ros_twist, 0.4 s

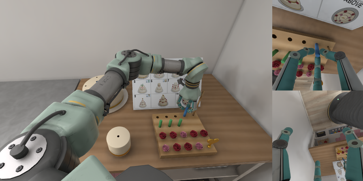R 386 -353 357, 0 0 -100, 0 100 0, 142, tips 0 -82 147, 71 41 147, -71 41 147. L 608 166 99, 5 -9 -99, 100 0 5, 17, tips 0 15 147, 15 -9 146, -14 -8 147. Base. Head 42 40. Camera 90 56 606, 57 51 -64, 67 -74 0

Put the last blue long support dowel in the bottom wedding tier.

right_twist: {linear: {x: 0.000, y: 0.000, z: 0.000}, angular: {x: 0.00, y: 0.00, z: 0.00}}
right_gripper: {position: 0.142}
right_thumb: {thumb_x: 0.000, thumb_y: 0.000, thumb_z: 0.000}
right_index: {index_x: 0.000, index_y: 0.000, index_z: 0.000}
right_middle: {middle_x: 0.000, middle_y: 0.000, middle_z: 0.000}
left_twist: {linear: {x: -0.001, y: -0.002, z: 0.027}, angular: {x: 0.00, y: 0.00, z: 0.00}}
left_gripper: {position: 0.000}
left_thumb: {thumb_x: 0.000, thumb_y: -0.005, thumb_z: 0.001}
left_index: {index_x: -0.002, index_y: 0.004, index_z: 0.001}
left_middle: {middle_x: 0.003, middle_y: 0.003, middle_z: 0.001}
cmd_vel: {linear: {x: 0.000, y: 0.000}, angular: {z: 0.000}}
head: {pan: 0.00, tilt: 0.00}
